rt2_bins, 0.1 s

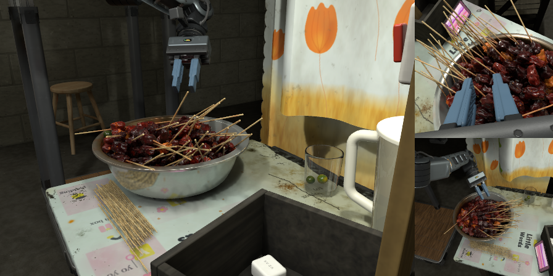R 761 -42 222, 56 -47 -68, -66 -75 -4, 26. Camera 1473 -416 393, -80 49 -35, 52 85 -1

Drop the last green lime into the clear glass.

0 116 120 125 126 129 115 183
